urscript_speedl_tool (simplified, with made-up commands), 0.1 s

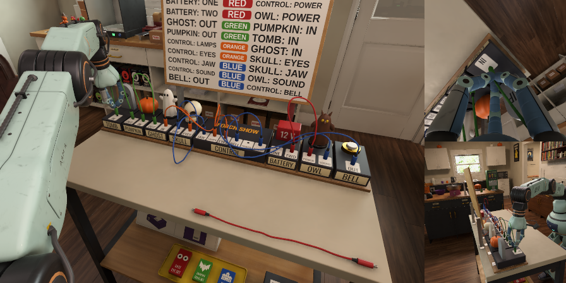R -363 389 821, 0 98 18, 11 -18 98, 1, tips 0 -9 146, 5 3 147, -9 5 147. Base. Camera 491, 0 56 83, 100 0 0

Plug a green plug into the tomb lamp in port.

speedl(in_tool([-0.006, -0.015, -0.001, 0.07, -0.01, 0.02]), a=5)
rq_move(255)
set_thumb([0.000, 0.000, 0.000])
set_index([0.000, 0.000, 0.000])
set_middle([0.000, 0.000, 0.000])
set_base([0.000, 0.000, 0.00])
